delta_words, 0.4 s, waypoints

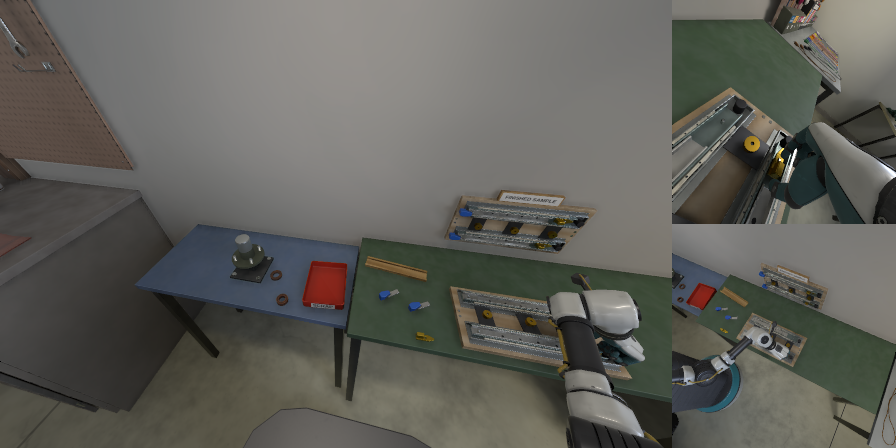R 684 648 251, -4 100 0, 98 4 -17, 21, tips 16 22 124, 15 72 126, 6 44 73, -10 40 64, -21 39 58. Base. Camera 698, 0 64 77, 100 0 0

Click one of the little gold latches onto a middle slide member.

R right 2 down 10 cw 1 tipleft 1 close 1t500500500i500500500m500499501r500499502l501500501 B500499500
